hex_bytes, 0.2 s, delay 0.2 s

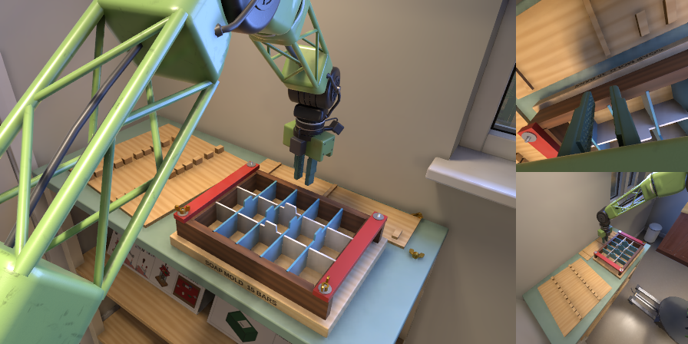R 123 543 789, -1 100 -1, 70 0 -71, 23. Base. Camera 632, 1 55 84, 100 -3 0

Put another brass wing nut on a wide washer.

88D8418DE8068047B0C75800800800
